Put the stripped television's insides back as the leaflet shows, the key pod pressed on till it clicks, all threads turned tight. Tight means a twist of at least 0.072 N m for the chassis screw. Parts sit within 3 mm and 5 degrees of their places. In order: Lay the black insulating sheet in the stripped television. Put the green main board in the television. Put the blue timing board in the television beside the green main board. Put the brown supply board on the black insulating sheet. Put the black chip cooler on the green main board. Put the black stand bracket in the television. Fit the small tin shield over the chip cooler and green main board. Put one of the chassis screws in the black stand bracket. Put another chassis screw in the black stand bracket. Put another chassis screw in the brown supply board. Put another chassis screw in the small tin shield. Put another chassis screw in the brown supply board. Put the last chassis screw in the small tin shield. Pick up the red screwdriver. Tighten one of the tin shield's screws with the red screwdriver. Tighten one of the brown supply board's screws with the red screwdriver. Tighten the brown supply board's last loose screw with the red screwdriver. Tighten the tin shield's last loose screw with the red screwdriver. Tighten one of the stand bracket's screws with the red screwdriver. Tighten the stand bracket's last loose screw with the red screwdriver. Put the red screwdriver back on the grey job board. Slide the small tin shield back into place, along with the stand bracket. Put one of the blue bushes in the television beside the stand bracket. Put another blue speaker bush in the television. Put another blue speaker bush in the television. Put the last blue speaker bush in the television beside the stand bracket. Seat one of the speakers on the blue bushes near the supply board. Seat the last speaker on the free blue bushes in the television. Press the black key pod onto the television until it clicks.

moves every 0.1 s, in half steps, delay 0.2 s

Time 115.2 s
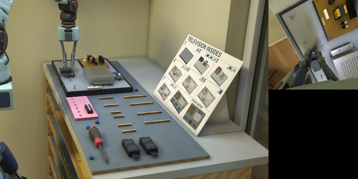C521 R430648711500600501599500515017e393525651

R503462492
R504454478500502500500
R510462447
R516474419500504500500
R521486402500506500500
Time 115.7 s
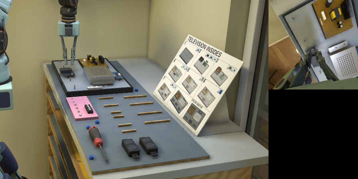C521 R431640707500600501599499514017e392519643

R523496394498506500500
R522500392498506500500
R522500392498506500500
R523500394498506500500
R522500392498506500500
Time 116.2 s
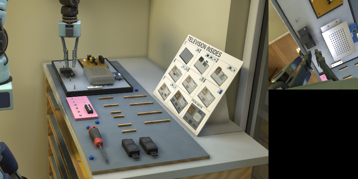C521 R438637677501600501600499509017e392510626

R523500394498506500500
R521500396498506502500
R523500394498506500500
R523500396498506500500
R523500396498504500500
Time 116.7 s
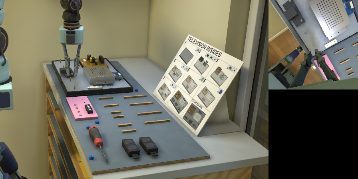C521 R443638650500600501600500503017e392506611

R523506394498506500500
R521520402498506500500
R520534414498504500500e523506512
R512544445
R506544473498502498500
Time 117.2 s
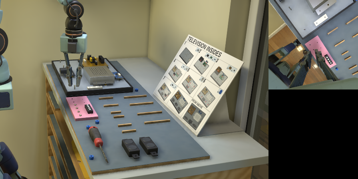C521 R449640622500600501600500498017e394505606

R503530490
R502512498
R500502502
hold
hold
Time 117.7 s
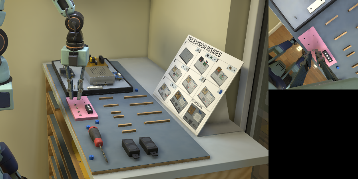C521 R451648616501600501600499497017e399507610

R500500500
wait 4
R500518500
R500534500498500502500
R502536498
R502526500
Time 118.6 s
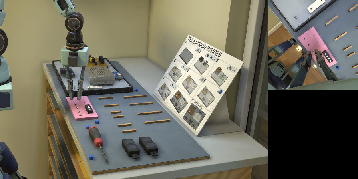C521 R451651616500600500600500497017e402509613

R500514498
R498504500
R498504500500498500491
hold
hold
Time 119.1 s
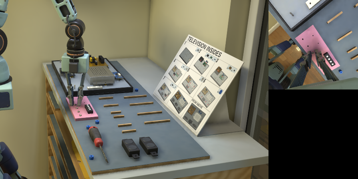C521 R451655616500600500600500497017e405510614

hold
hold
hold
R500494500500500500497
R500482500
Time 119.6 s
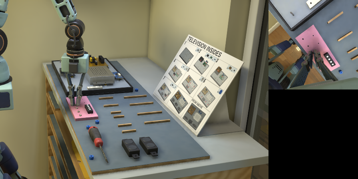C521 R451655616500600500600500498008e406510614

R500462502
R499446510
R500436528
R500434550
R499452574
